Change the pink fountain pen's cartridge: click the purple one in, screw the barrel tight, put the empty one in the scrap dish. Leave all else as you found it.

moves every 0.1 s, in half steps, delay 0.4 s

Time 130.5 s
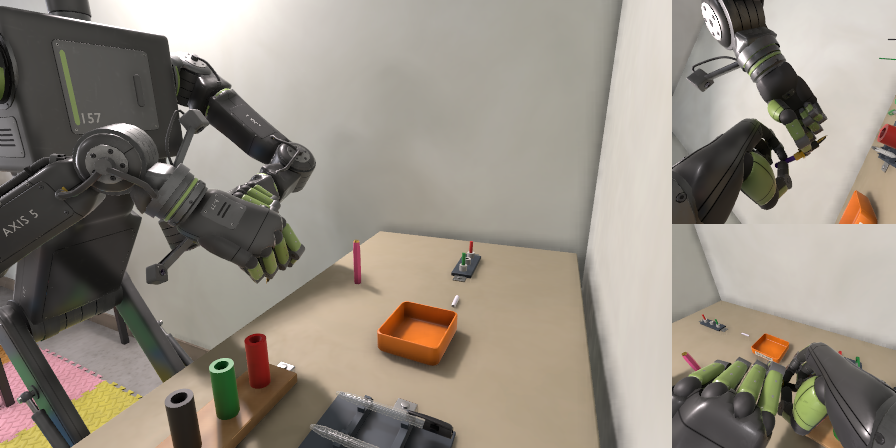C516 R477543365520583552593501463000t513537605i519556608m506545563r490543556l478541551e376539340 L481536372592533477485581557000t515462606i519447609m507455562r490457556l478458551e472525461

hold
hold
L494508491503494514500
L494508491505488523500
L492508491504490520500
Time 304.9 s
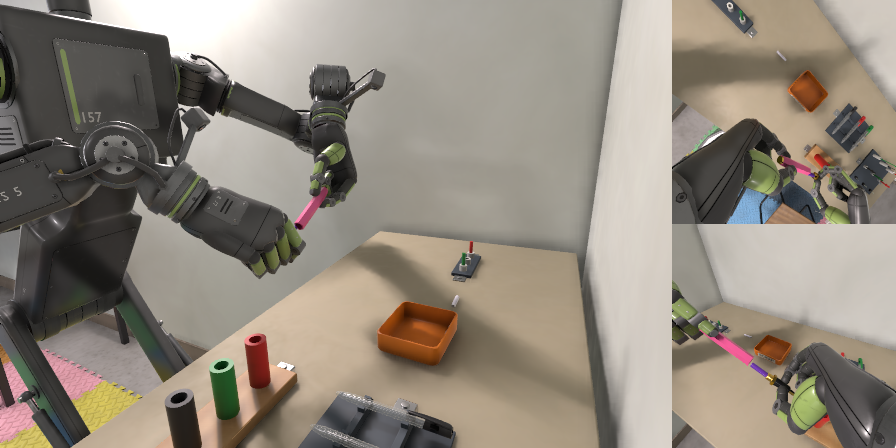C516 R478542367521583552593500464000t518535607i519554608m506545563r490543556l478542551e375524324 L491526394458547422453415475002t518465623i517443625m507455563r490457556l478458551e484509496

L494504501
hold
L496502501
hold
Lt501478491
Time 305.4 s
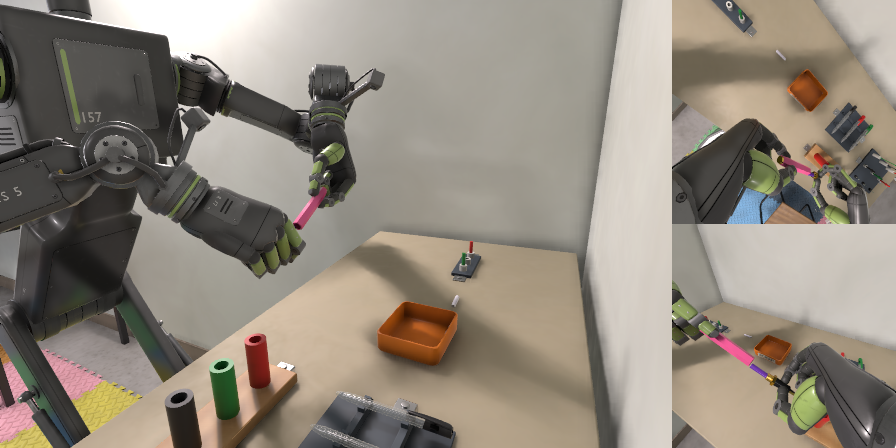C516 R478542367521583552593500464000t518535607i519554609m506545563r490543556l478542551e375524324 L491527394457546422454415475002t518465623i517443625m507455563r490457556l478458551e484509496

hold
L498500500498500500500
L493502504498496498500
L489504506498494498500
L490504502498496498500
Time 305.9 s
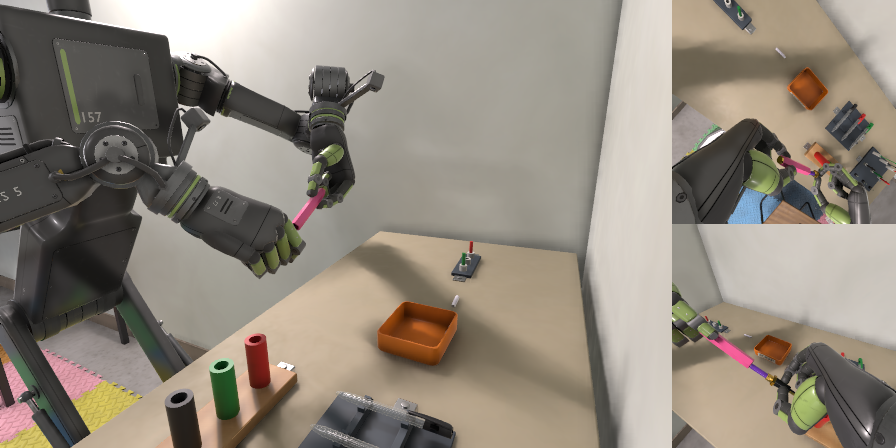C516 R478542367521583552593500464000t518535607i519554609m506545563r490543556l478542551e375524324 L490527394457546422454415475002t517465623i517443625m507455563r490457556l478458551e484510496

L493504497
L494506493
L494506493
L495504495
L495502497
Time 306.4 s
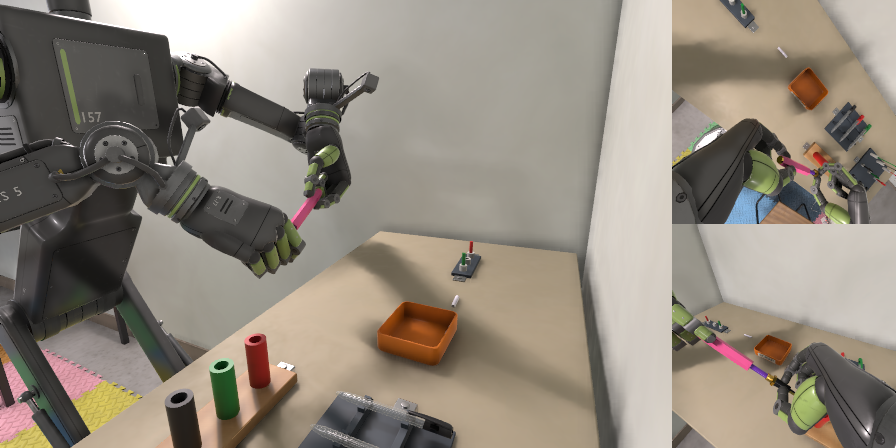C516 R478542367521583552593500464000t518535607i519554609m506545563r490543556l478542551e375524324 L489527394459545420454415476002t517465623i517443625m507455563r490457556l478458551e483511497

L496502499
hold
hold
L497504497
L496506493
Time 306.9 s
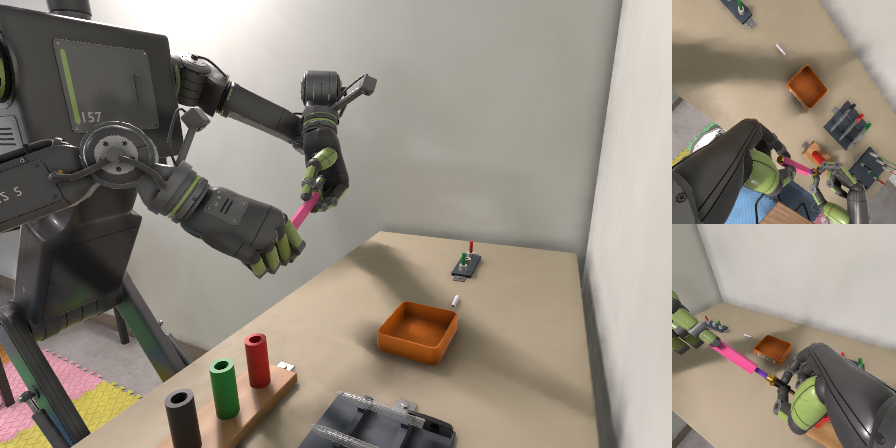C516 R478542367521583552593500464000t518535607i519554609m506545563r490543556l478542551e375524324 L488528392459545420454415476002t517465623i517443625m507455563r490457556l478458551e483511496

L494508489
L491508486
L488510484
L491510486
L494508489
Rt501516492i504482486 L494506489497500497500
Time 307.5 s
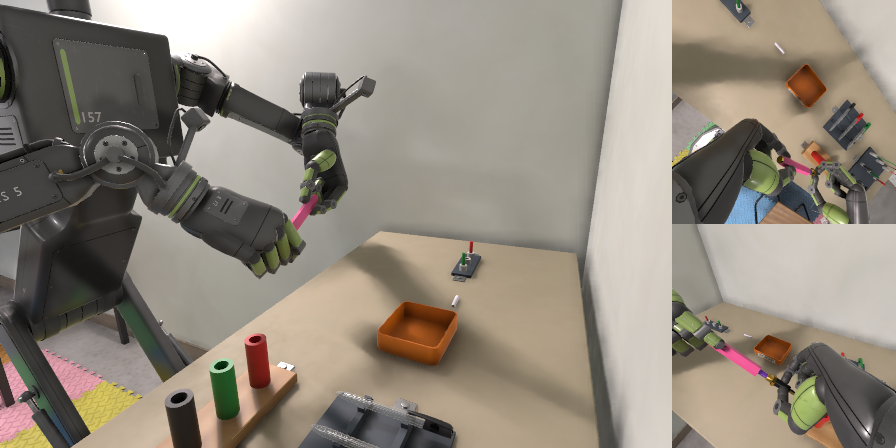C516 R478542367521583552593500464000t518535607i519554609m506545563r490543556l478542551e375524324 L487529391459545420454415476002t517465623i517443625m507455563r490457556l478458551e483512495

L492506493490508484500
L493504495486516470500
L495502497482520463500
L495504497480520461500
L495506497480520461500e494502528
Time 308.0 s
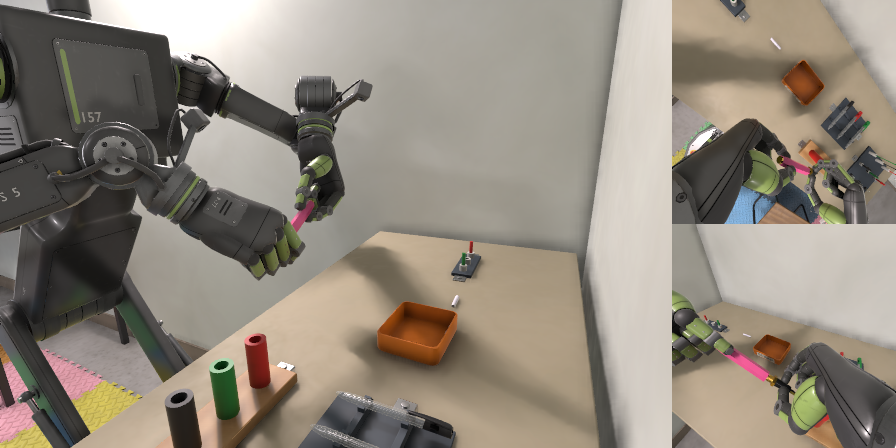C516 R478543366520583552593500463000t516535607i519555609m506545563r490543556l478542551e374524324 L486530387460545420451416477001t516465623i517443624m507455563r490457556l478458551e482513493

L495504497480520461500
L498500498480520461500t503479492
L498502498482520463500
L498502498481518461500
L498504498480518465500
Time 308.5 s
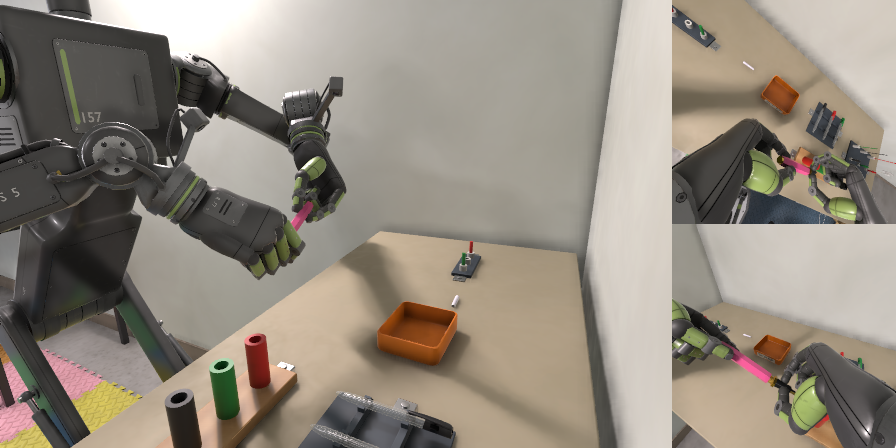C516 R478542366521583552593500464000t516535607i519555609m506545563r490543556l478542551e375525324 L486531387461545420424435501001t516465623i517443624m507455563r490457556l478458551e479515500

L496502499487512478500
hold
Rt503516492
hold
hold
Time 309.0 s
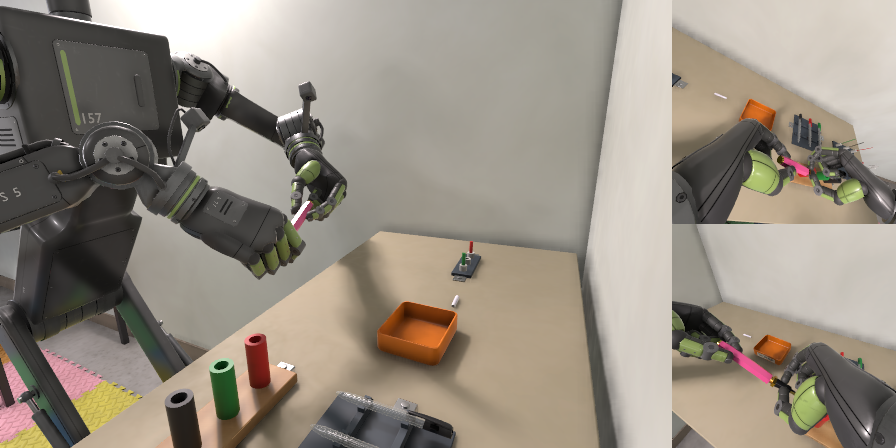C516 R478542366521583552593500464000t516535607i519555609m506545563r490543556l478542551e375525324 L486531386461544419409465524002t517465623i517443624m507455563r490457556l478458551e476517507

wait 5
L498502498500500498500
L498502502492508483500
L499502504483518467500
L500502502474530444500
L500500500466540427500
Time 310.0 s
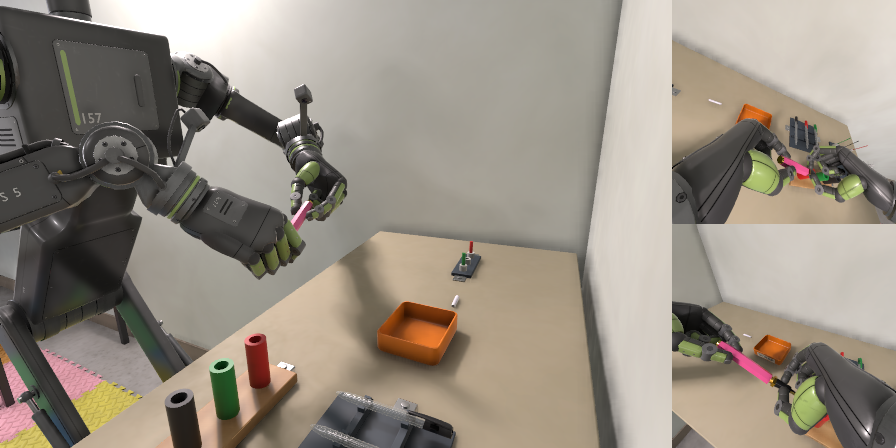C516 R478542366521583552593500464000t516535607i519554609m506545563r490543556l478542551e375525324 L486531386462544419409468525002t517465623i517443624m507455563r490457556l478458551e476517507

L498500498460546417500
L498500498457548415500
L498500498457550413500e534462478
L498498498459552413500
L493498497461552412500
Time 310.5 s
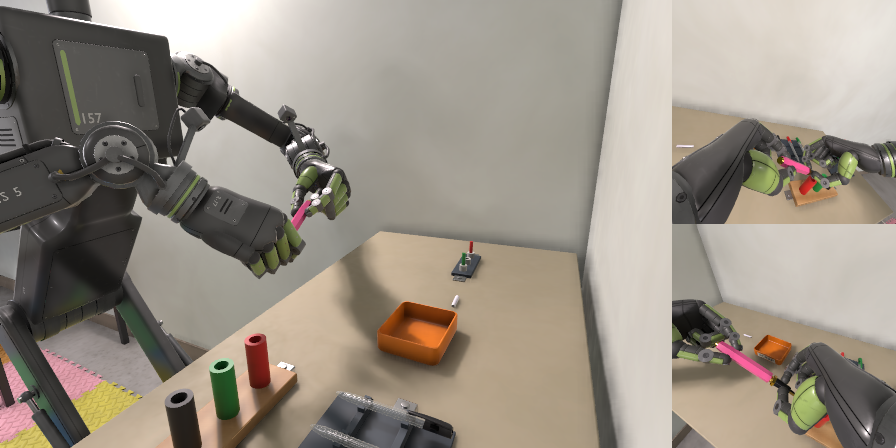C516 R478542367521583552593500464000t517535607i519554609m506545563r490543556l478542551e375525324 L486530386462545419419526553002t517466623i517443624m507455563r490457556l478458551e474516513

L493498497459552413500
L491498498459554415500
L493498497461554414500
L493498497461554414500
L493498497461554414500
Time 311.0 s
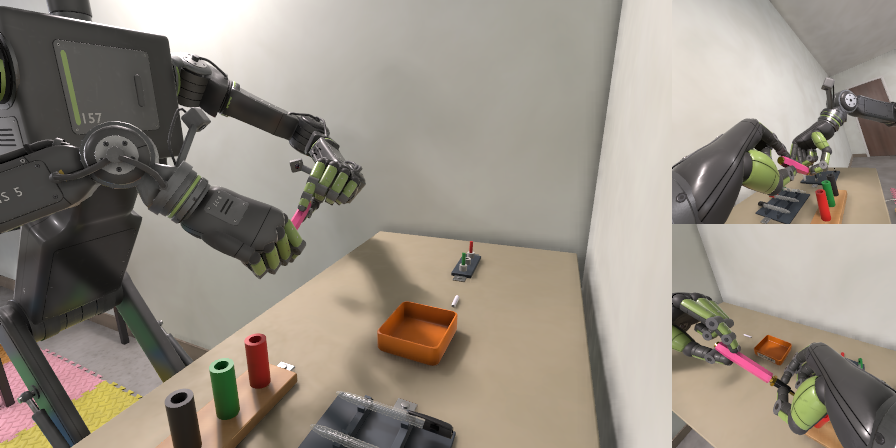C516 R478542367521583552593500464000t517535607i519554609m506545563r490543556l478542551e375525324 L486530386461547421496585552002t517466623i517443624m507455563r490457556l478458551e481511503

L493496497463554414500
Rt504516491i504483486 L493496497463554412500
L493496497463556414500
L494498499463556414500
L494498499463556414500
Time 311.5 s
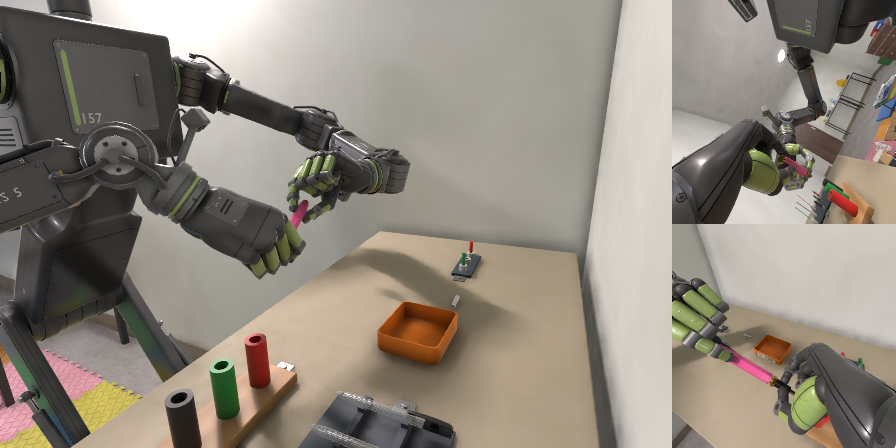C516 R478542366521583552593500464000t517535607i519554609m506545563r490543556l478542551e375525324 L485529386462551423577563504002t517466623i517443624m507455563r490457556l478458551e487505483

L491498498465556413500
L492498500465558413500
L492498500465558413500e510444510
L494498499465558413500
L494500499465560413500
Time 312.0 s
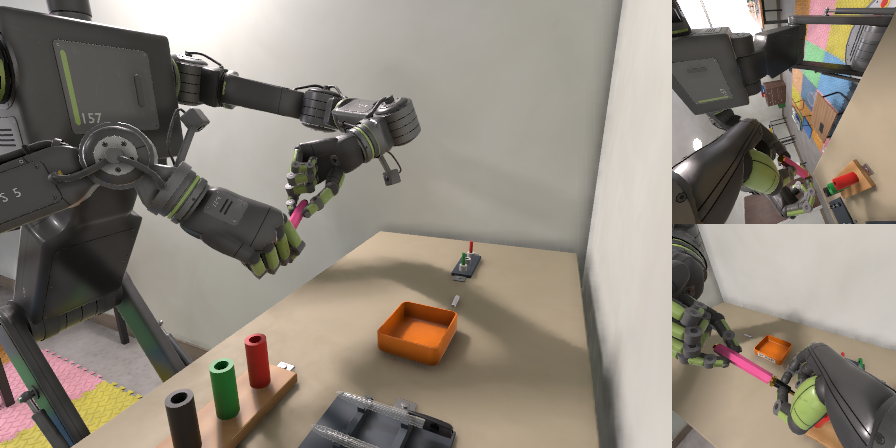C516 R478542367521583553593500464000t518535607i519554609m506545563r490543556l478542551e375525324 L484529386466556424585483450002t517466623i517443624m507455563r490457556l478458551e491493476

L494500501466560415500
L496500501466558415500
L496500501468558415500
L496500499468556419500
L496500499476544438500
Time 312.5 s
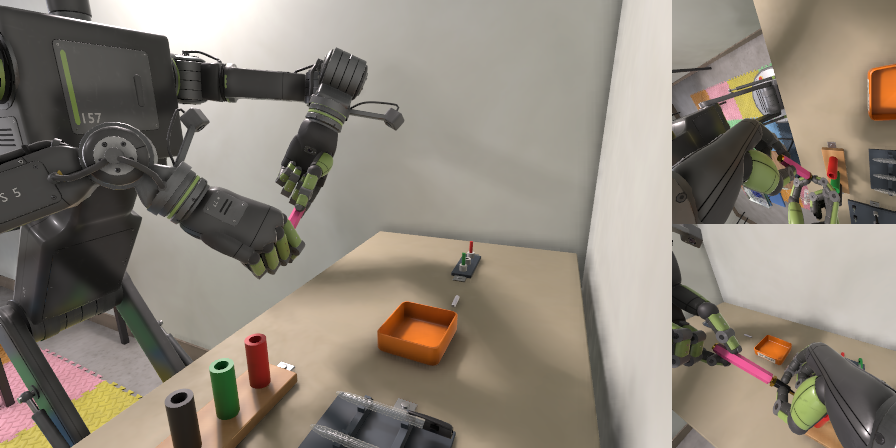C516 R478542367521582553593500464000t518535607i519554609m506545563r490543556l478542551e375525324 L484529386471557424509422438002t517465623i517443624m507455563r490457556l478458551e493482482

L496500501483528459500
L496500501492514479500
hold
hold
Rt502517491 L498502498500500500500
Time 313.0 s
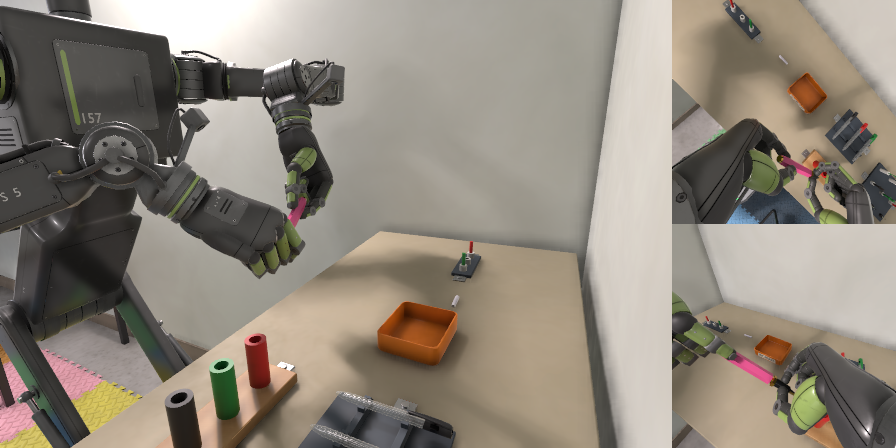C516 R478542367521583553593500464000t518535607i519554609m506545563r490543556l478542551e375525324 L484528386473557422437428469001t517465623i517442625m507455563r490457556l478458551e493481490

Ri504482486
hold
Ri504482485
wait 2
Rt502509496i502490493
Rt500499500i500499500
Rt500498500i500502500
Rt500496500i500504500
Rt500490499i499513499m500499503r500499502l500499501
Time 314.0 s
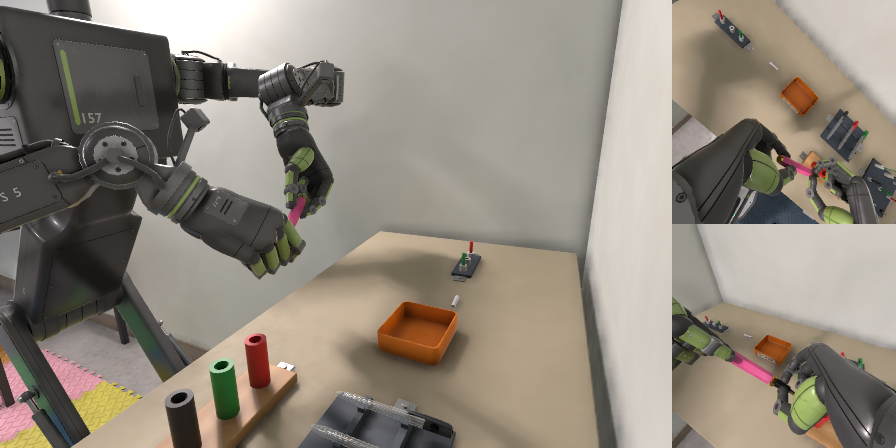C516 R478542366521583552593500464000t518535607i519554609m506545563r490543556l478542551e375525324 L483528386473557422435430471001t517465623i517442624m507455563r490457556l478458551e493481490

Rt500491500m500499506r500500504l501498505
Rt500497500r500498506l500499503
Rt500501500m500500506r500499503l501498505
Rm500500506r501497504l501499504
Rr500498503
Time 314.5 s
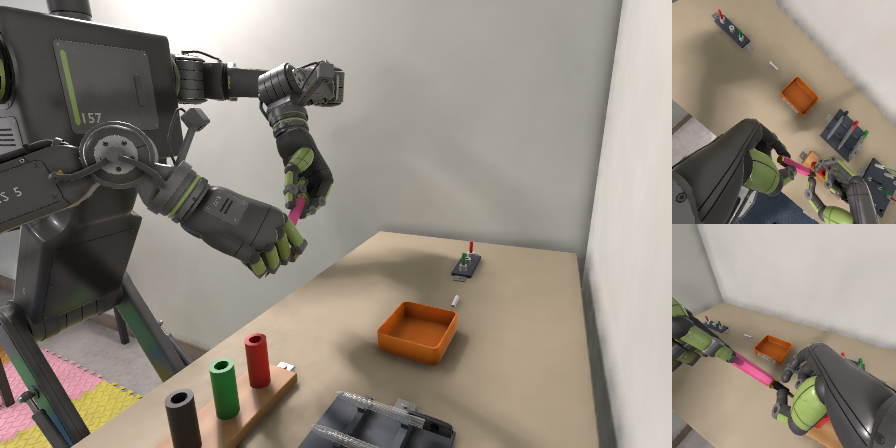C516 R478542367521583553593500464008t517530607i518560609m506544563r490543556l478542551e375525324 L483528386473557422435430471002t517465623i517443624m507455563r490457556l478458551e493481490

Rr500499503 L498500502504494509500
Rl500500502 L498500500509482525500
Rr500501502 L498500498517468541500e504482471
Re505492497 L496502499525454562500
L496500499530444575500
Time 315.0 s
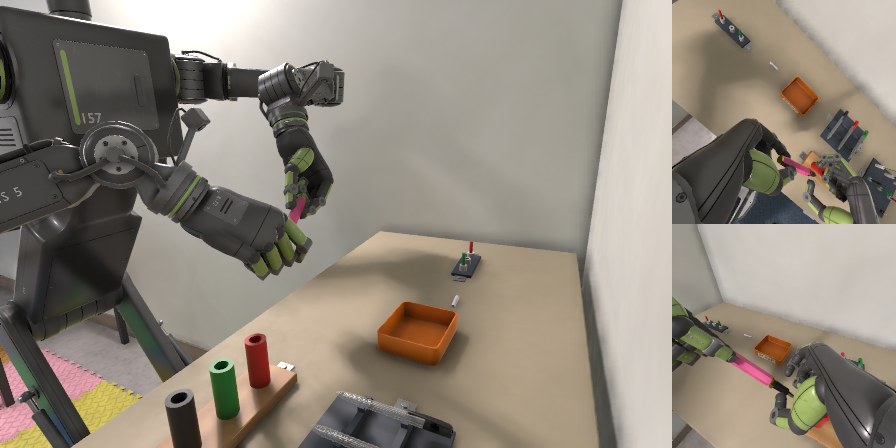C516 R478542367521583552593500464015t517526607i518568608m506543573r490539564l479539558e375525324 L483528386473557423436430470002t517465623i517443624m507455563r490457556l478458551e493481489

L496496499532440581500
L496502501534440583500
L496498501532440583500
L496500501532440583500
L498500500532440583500
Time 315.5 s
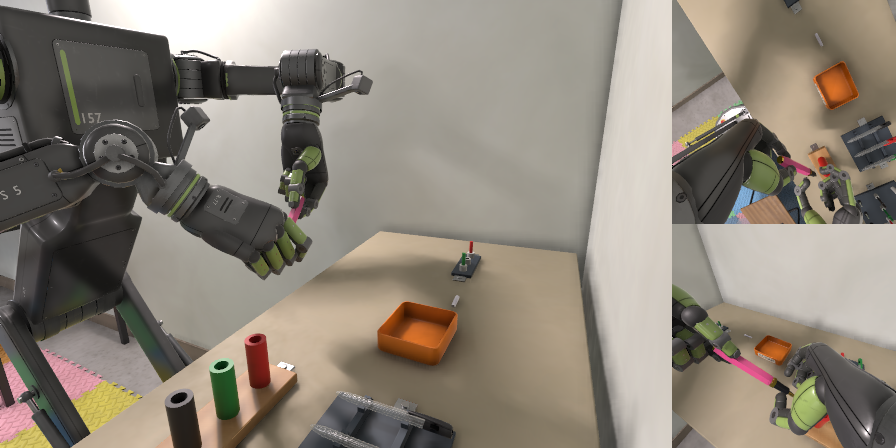C516 R478542366521583552593499464015t517526607i518568608m506543574r490540566l478539560e375524324 L483528386473558423485419443002t517465623i517443624m507455563r490457556l478458551e493479483

L498500500534438583500
L498500500534438583500
L500500500532440583500
L502500500532440581500
L500500500532438581500
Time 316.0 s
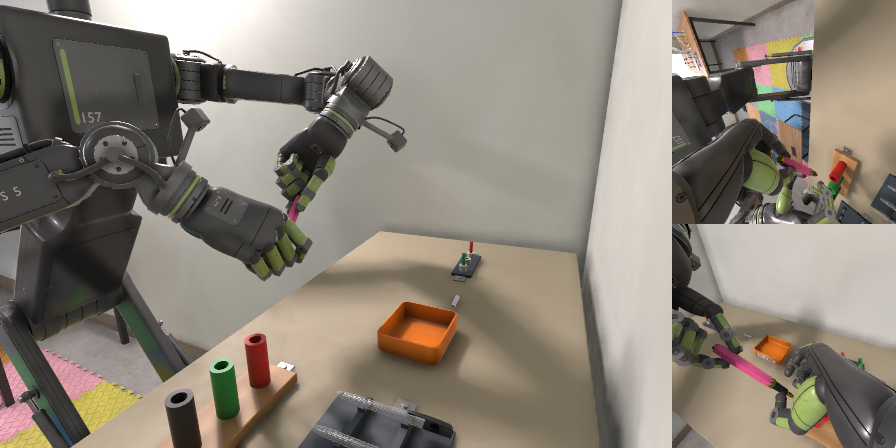C516 R478542366521583552593500464015t517526607i518568608m506543574r490540566l478539560e375524324 L483528385470559425578470445002t517465623i517443624m507455563r490457556l478458551e492489476

L500500502532438583500
L500502502532438583500
L500502502532438583500
L498502502532440581500
L498502500534440581500
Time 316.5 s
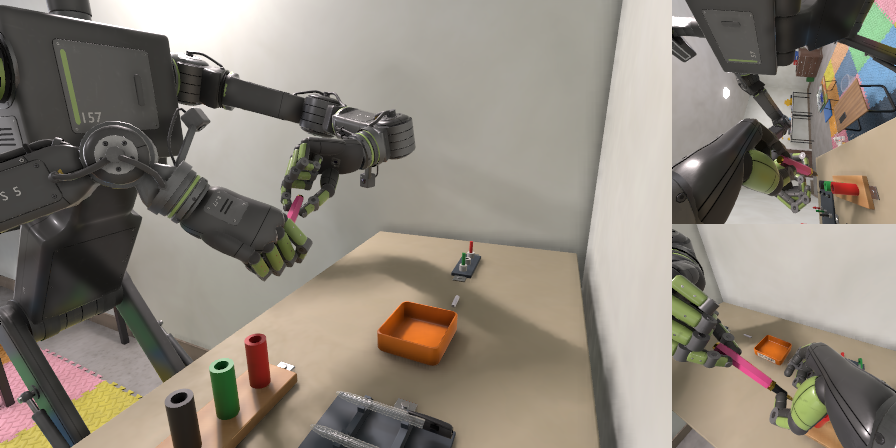C516 R478542367521583552593500464015t517526607i518568608m506543574r490540566l478539560e375524324 L483527385467558425587549500002t517465623i517443624m507455563r490457556l478458551e488502485

L498500500534438583500
L498500500532438583500
L498502500532438581500
L498502500534438581500
L498504502534438581500
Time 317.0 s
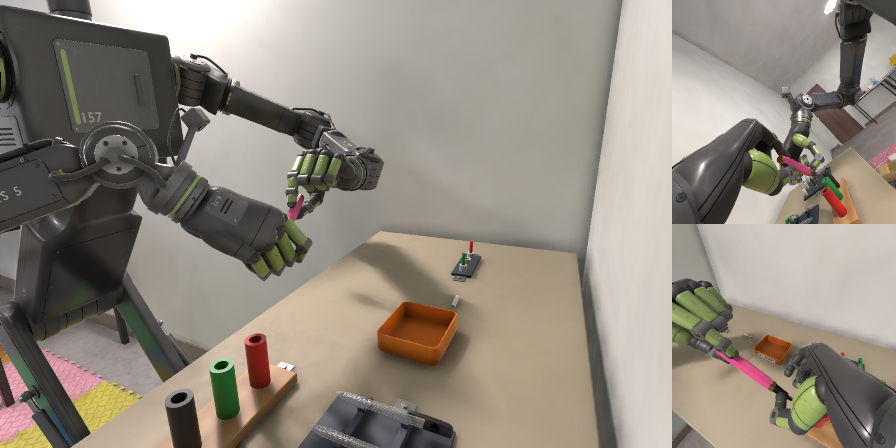C516 R478542367521583552593500464015t517526607i518568608m506543574r490540566l478539560e375524324 L484528385467555423513583554002t517465623i517443624m507455563r490457556l478458551e482509504

L498504502534438583500
L496504501534438583500
L496504501534438583500t501479492i503521490e507526447
L498504500536438582500
L500500500536440582500
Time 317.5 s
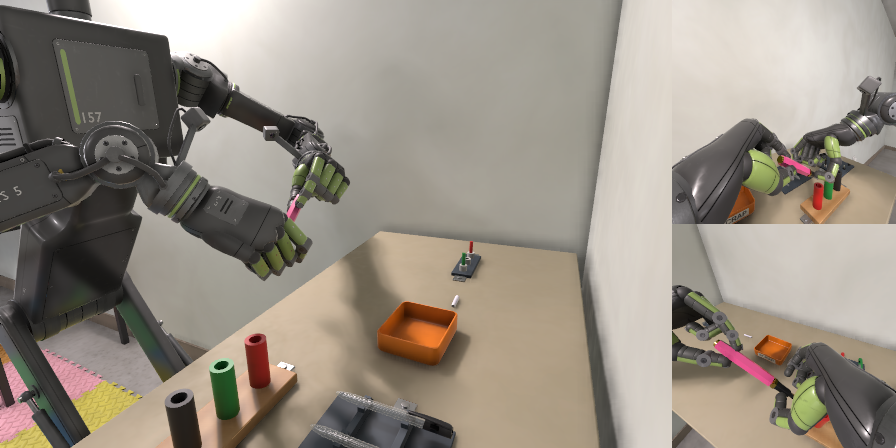C516 R478542367521583552593500464015t517526607i518568608m506543574r490540566l478539560e375524324 L484528385470553421427540555002t517465623i517443624m507455563r490457556l478458551e474517512

L498500498534440583500
L498502498534440583500e525488398
L498500498536440582500
L500498498536440580500
L500500498529448569500
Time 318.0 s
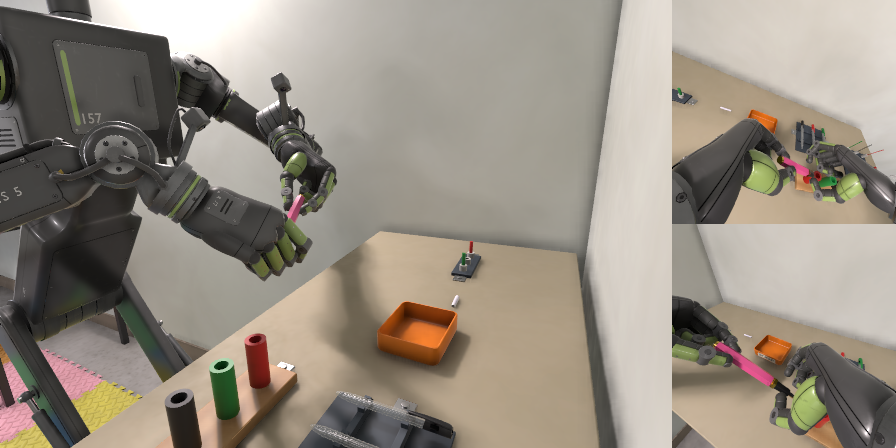C516 R478542367521583552593500464015t517526607i518568608m506543574r490540566l478539560e375524324 L484528386472555421406466510002t517465623i516443624m507455563r490457556l478458551e476522499

L500500498521464551500e510482449
L500500500513478530500e513476475
L500500502507492513500
hold
hold
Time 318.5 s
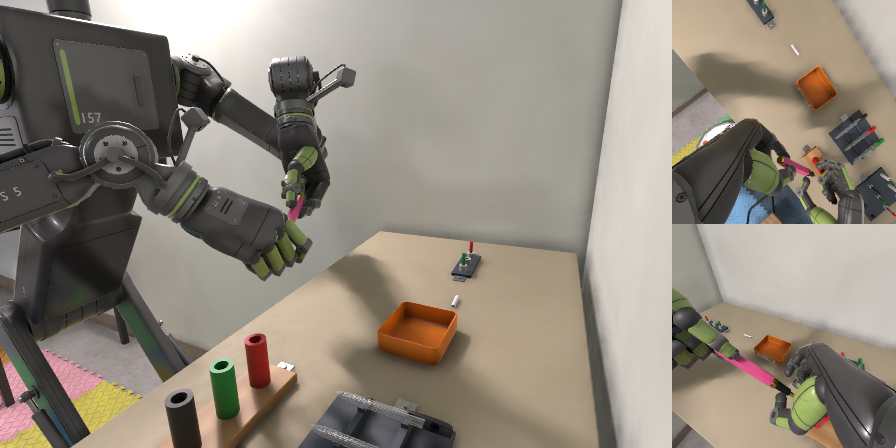C516 R478542366521583552593500464015t517526607i518568608m506543574r490540566l478539560e375524324 L483528386473558423468419451002t517465623i516443624m507455563r490457556l478458551e479520474

hold
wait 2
L500500502
hold
hold
L500502502t500479491
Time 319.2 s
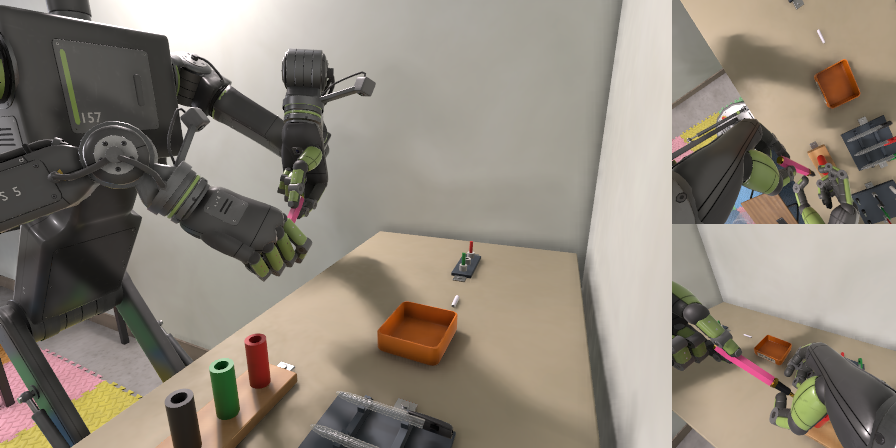C516 R478542366521583552593500464015t517526607i518568608m506543574r490540566l478539560e375524324 L483528386472559424479419445002t517465623i516443624m507455563r490457556l478458551e480519473

hold
hold
hold
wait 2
Rt500505500i500494500 L502500500
L504498499
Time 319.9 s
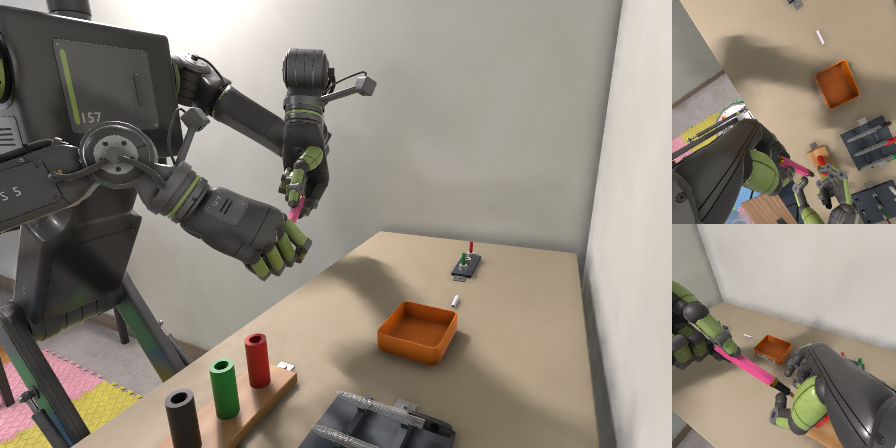C516 R478542366521583552593500464015t517526607i518568608m506543574r490540566l478539560e375524324 L483528386472559424479419445002t515465623i516443624m507455563r490457556l478458551e480518473

Ri500494500 L504498499
Ri501494500 Lt503479492
Rt500501500i501494500 L498502500
Rt500502500i501494500
Rt500503500i500494500
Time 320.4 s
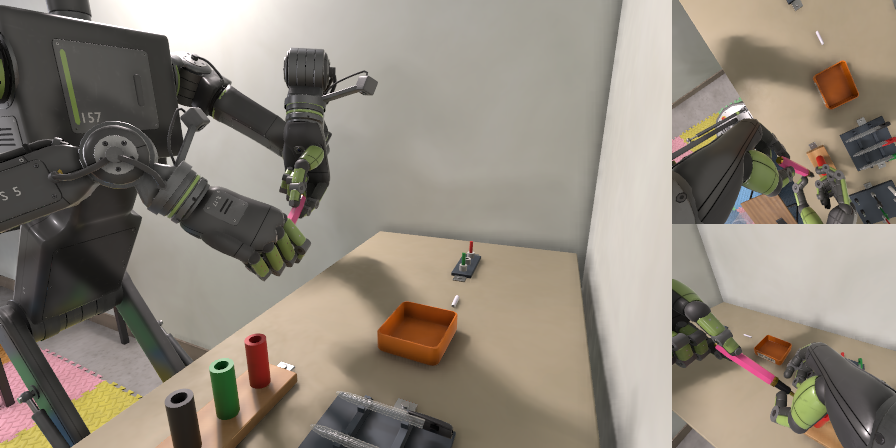C516 R478542366521583552593500464008t517530607i518563608m506543574r490540566l478539560e375524324 L484528385472559424479419445001t515465623i516443624m507455563r490457556l478458551e480518473

Rt500504500i500494499
Rt501502499i501497498
Rt501509495i502491494m500500498r500500498l500500498
Rt502515490i503486489m500500497r500500497l501500497
Rt502517490i503484489m500500497 L500502502498502498500
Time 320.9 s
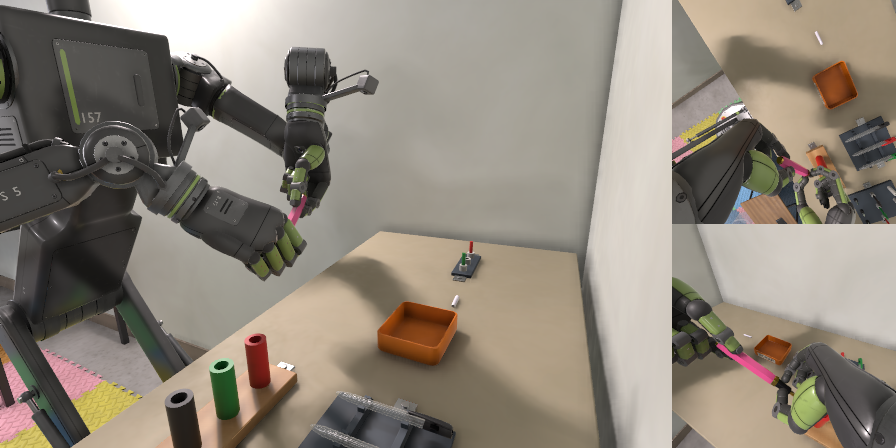C516 R478542366521583552593500464001t517533607i518555609m506543574r490540566l478539560e375524324 L484528385472559424479419445002t515466623i516443624m507455563r490457556l478458551e480518472

Rt502518489i504483488m500500497r500500497l501501497 L501502504493512485500
Rt502518490m500500497r500500497 L503502503487524466500
Rm500500497l500500498 L503502503478540445500
Rm500500497r500500497l500500498 L501502504473552430500
L501502504468558419500
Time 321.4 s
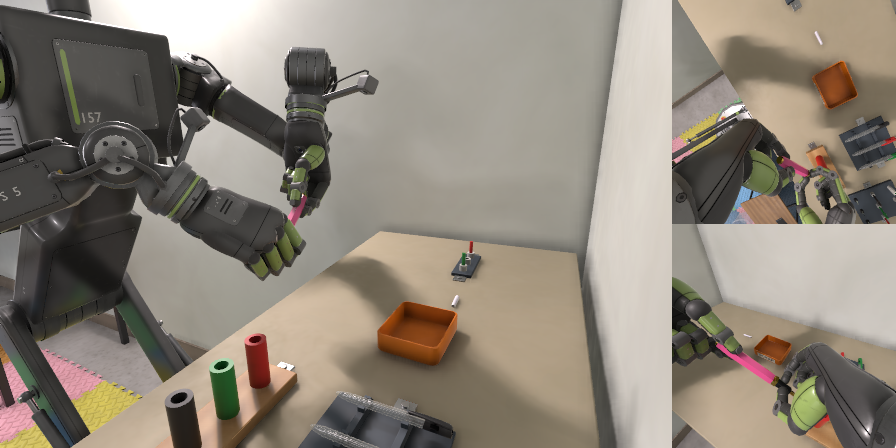C516 R478542366521583553593500464000t518534606i519554608m507544571r490540563l479539557e375524324 L484528385472558424476419447002t515466623i516443624m507455563r490457556l478458551e480518474

Rm500500497r500501497l500501498 L501500504466560415500e490500588
L501500504466560415500t504478492
Rm500500497r500501498l500501498 L500500502466560415500
L500500502466560415500
L500500502463562414500e488476570
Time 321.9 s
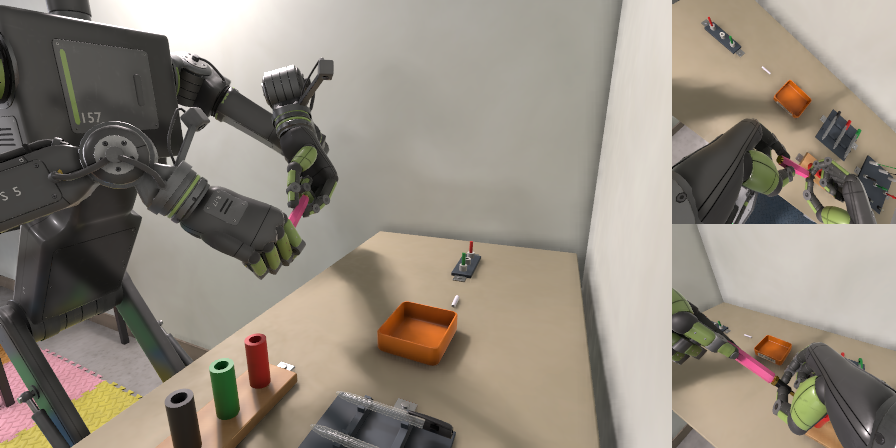C516 R478542367521583553593500464000t518535606i519554608m507544567r490540559l479540554e375524324 L485528385472557423424438481002t515465623i516443624m507455563r490457556l478458551e479520487

Rm500501499r499501499 L500500502464562416500
L502500502466562415500
L502500500464562416500
L502498500464562416500
L500500502464562416500e537462461
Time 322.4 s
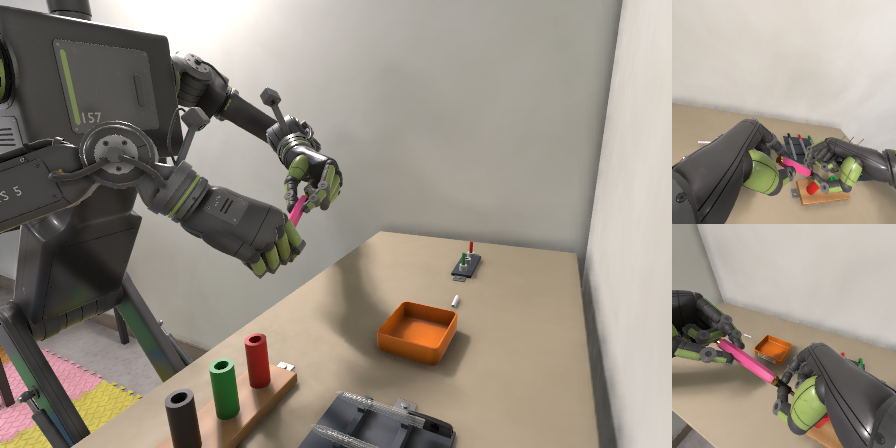C516 R478542367521583552593500464000t518535606i519554608m507544563r490541557l478541552e375524324 L485528385471555422414521547002t516465623i516443624m507455563r490457556l478458551e474517511

L498500502466562415500
L498500502466562417500
L500500500466562417500
L498500500468564415500
L498500500468562417500
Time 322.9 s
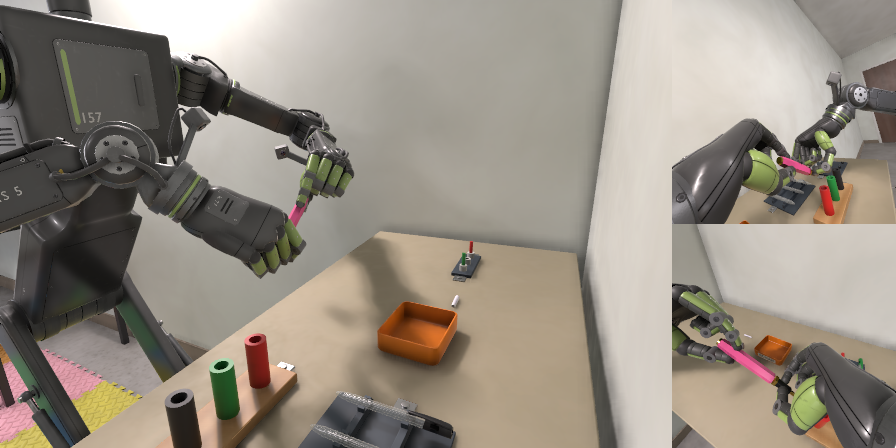C516 R478542367521583552593500464000t518535606i519554608m507545562r490542556l478541552e375524324 L485528385469554422491580559002t516466624i516443624m507455563r490457556l478458551e482507505

L498500500466562417500
L497500503466562417500
L497498503468562415500
L497500503468562417500
L497500503468562417500
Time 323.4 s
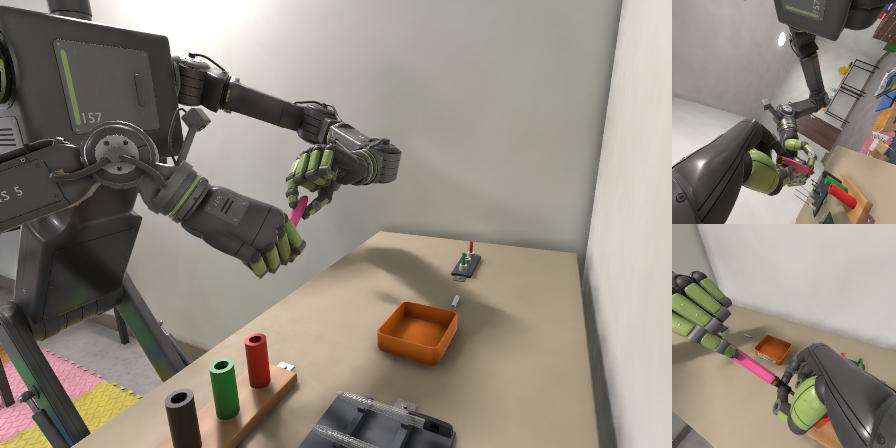C516 R478542367521583552593500464000t518535606i519554608m507545562r490542556l478541552e375524324 L485528385468556423576563514002t516466624i516443624m507455563r490457556l478458551e489502485

L497502503468562417500e510442481
L497502505468562417500
L499502504466562417500
L499502504466562417500
L499502504468562415500
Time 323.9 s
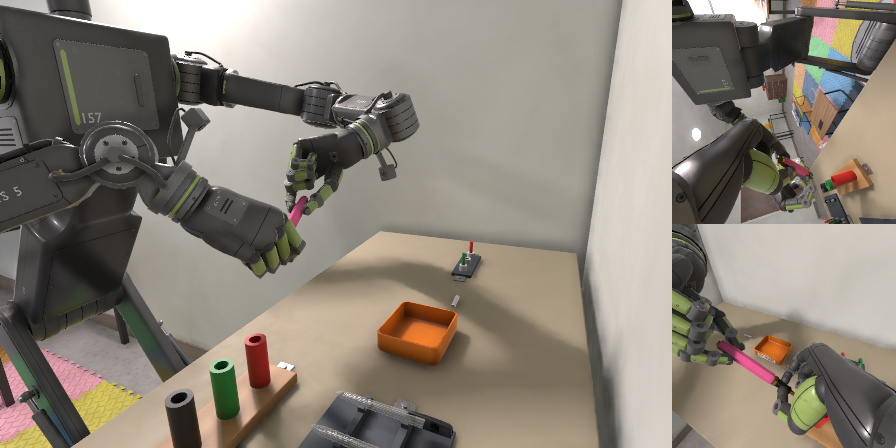C516 R478542367521583552593500464000t518535606i519554608m507545562r490542556l478541552e375524324 L484527385469558425588487454002t516466624i516443624m507455563r490457556l478458551e492489475

L501502504468560415500
L503502503466560417500
L503504503466560417500e500474539
L503504503466560415500
L501502504468560415500
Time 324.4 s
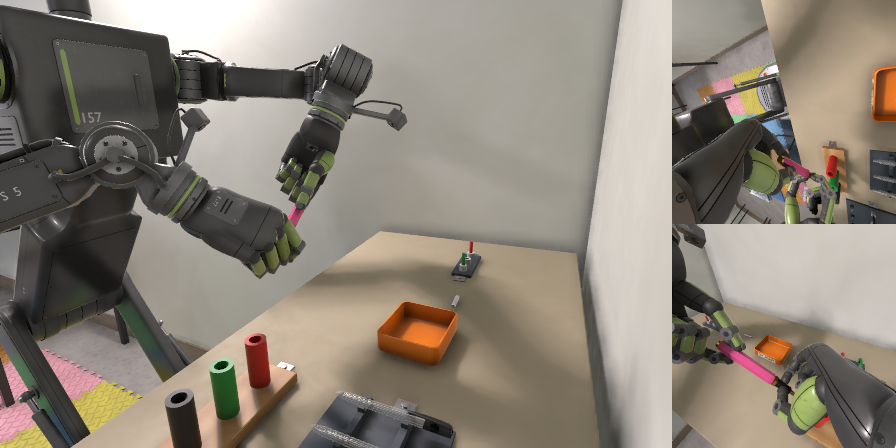C516 R478542367521583552593500464000t518535606i519554608m507545562r490542556l478541552e375524324 L484528385471559424514425436002t517466624i516443624m507455563r490457556l478458551e493480480

L501500504468558419500
L502502502473550432500
L502504502479536451500
L501504504488518474500
hold
